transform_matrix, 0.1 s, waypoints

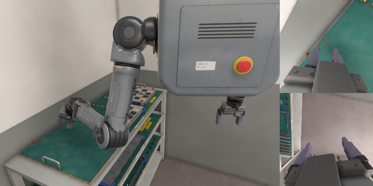R 283 -220 101, 20 0 -98, 1 -100 0, 94. L 289 682 80, 32 59 -74, 24 -81 -54, 42. Base. Camera -570 177 656, 91 7 -41, 6 -100 -3
right matrix: 0.980 0.006 0.198 0.283 0.006 -1.000 0.000 -0.220 0.198 0.001 -0.980 0.101; gripper: 0.094
left matrix: 0.917 0.241 0.317 0.289 0.008 -0.806 0.591 0.682 0.398 -0.540 -0.742 0.080; gripper: 0.042
base: 0.000 0.000 0.000

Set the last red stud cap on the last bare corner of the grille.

right matrix: 0.980 0.006 0.198 0.283 0.006 -1.000 0.000 -0.219 0.198 0.001 -0.980 0.102
left matrix: 0.943 0.113 0.312 0.249 -0.145 -0.704 0.695 0.726 0.298 -0.701 -0.648 0.080
